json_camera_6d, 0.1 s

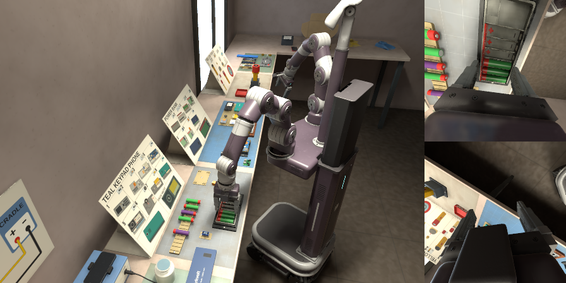R 447 -330 1981, -11 54 83, 34 81 -48, 94. L 59 275 1273, 2 83 56, 97 11 -21, 71. Base. Camera 1795, -2 -83 -56
{"right": {"position": [0.447, -0.330, 1.981], "rotation": [0.934, -0.230, 0.274, 0.340, 0.808, -0.482], "gripper": 0.094}, "left": {"position": [0.059, 0.275, 1.273], "rotation": [0.235, -0.547, 0.804, 0.972, 0.111, -0.208], "gripper": 0.071}, "base": [0.000, 0.000, 0.000]}

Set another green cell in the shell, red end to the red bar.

{"right": {"position": [0.447, -0.330, 1.981], "rotation": [0.934, -0.230, 0.275, 0.340, 0.807, -0.483], "gripper": 0.094}, "left": {"position": [0.026, 0.263, 1.263], "rotation": [0.232, -0.468, 0.853, 0.973, 0.095, -0.212], "gripper": 0.071}, "base": [0.000, 0.000, 0.000]}
